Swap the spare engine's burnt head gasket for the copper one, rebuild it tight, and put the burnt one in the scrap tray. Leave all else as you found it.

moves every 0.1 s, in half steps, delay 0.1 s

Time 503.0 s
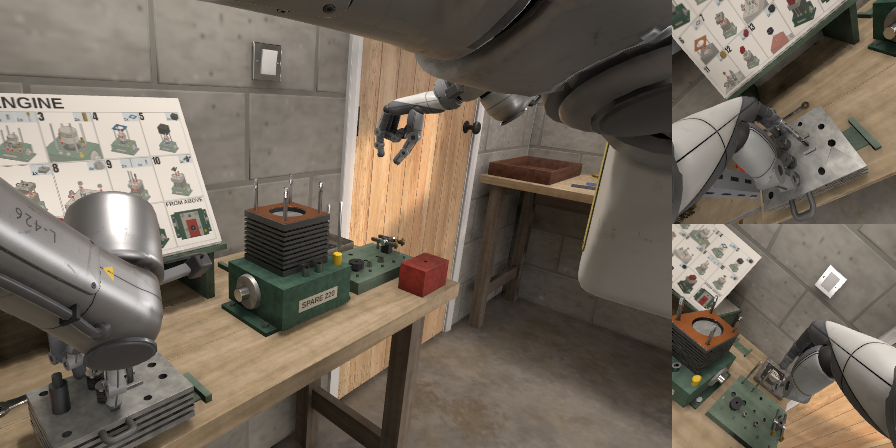C517 R531527472479597514420474554010t515532634i516570635m507547580r489543571e643456481 L437584359500600500575500434065t512490634i525408636m507408636r489456571e450480271

Lm500505500
Lt501496500i500505500m500506500
Lt501496500i500505500m500506500
Lt501496500i500505500m500506500
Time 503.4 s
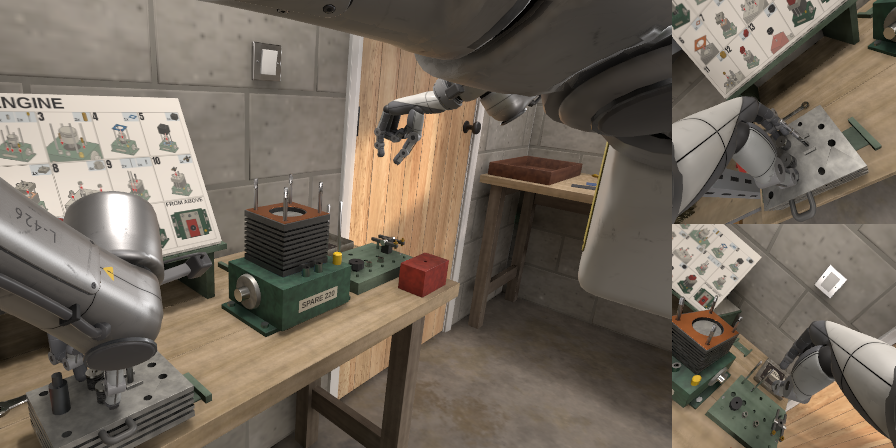C517 R531527472479597514420474554010t515532634i516570635m507547580r489543571e643456481 L437584359500600500575500434054t513485634i525414636m507415636r489456571e450480271

Lt501496500i500505500m500506500
Lt500501500i500505500m500503500
Li500505500m500501499
Li500502500
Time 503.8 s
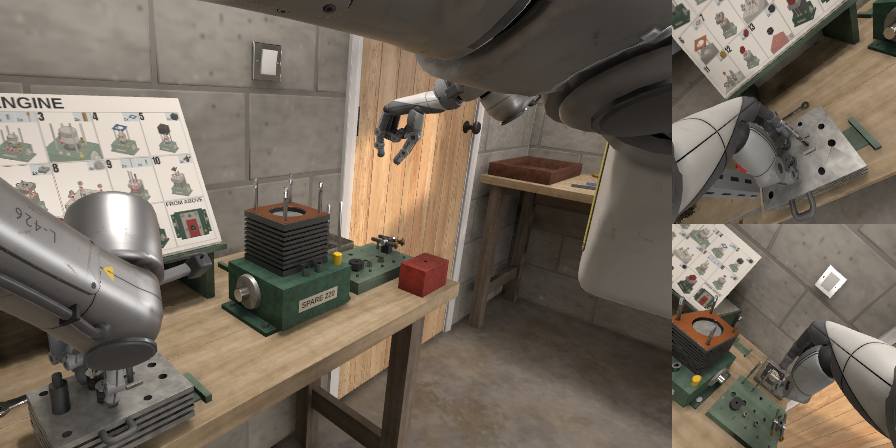C517 R531527472479597514420474554010t515532634i516570635m507547580r489543571e643456481 L437584359500600500575500434047t513484634i525421636m507420636r489456571e450480271

Lt500494500m500504499
Lt501490499i500504499m500506499r500500497
Lt501487498i499506498m500508498
Lt501488498i499506499r500500497
Lt501488498i499506499m500509498r500500497
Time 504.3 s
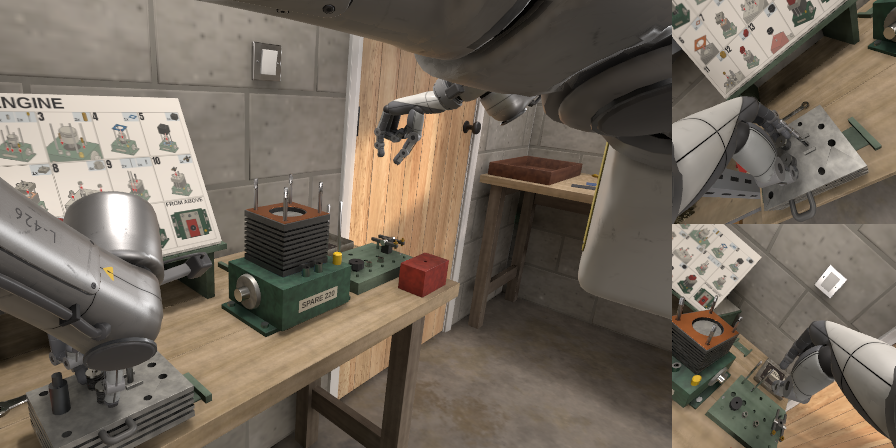C517 R531527472479597514420474554010t515532634i516570635m507547580r489543571e643456481 L437584359500600500575500434044t513482634i526422635m507420635r489456568e450480271

L501498499500504500500t500488498r500500497
Lt500488499m500508498r500500497
L501498499500498500500t500488499r500499497
Lt500488499r500499497
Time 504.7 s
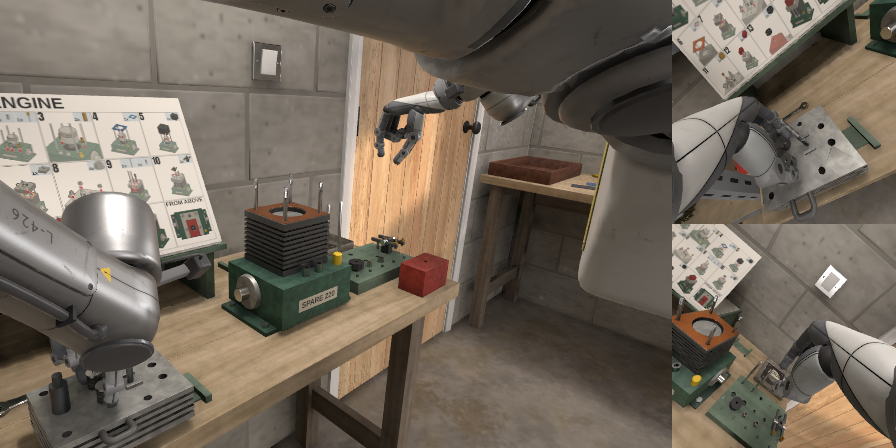C517 R531527472479597514420474554010t515532634i516570635m507547580r489543571e643456481 L437584359500600500574500433044t513482634i526423635m507421636r489456565e450480271

L501498499500502500500t500488498r500499497
Lt500488498
L501498499500498500500t500488498r500499498
Lt500488498
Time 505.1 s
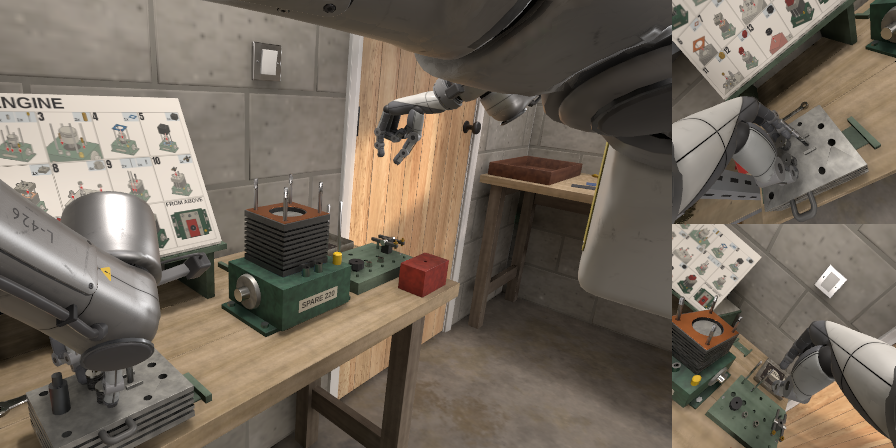C517 R531527472479597514420474554010t515532634i516570635m507547580r489543571e643456481 L437584359500600500574500433044t513482634i526423635m507421636r489455561e450480271

Lt500488498r500499499
Lt500488498
Lt500488498
Lt500488498
Lt501478496i499510498m500513496r500500501
Lt503464490i498517495m499519493r500500502
Lt504459487i498520495m499522492r500500501
L501498499500504500500t504458487m500522492
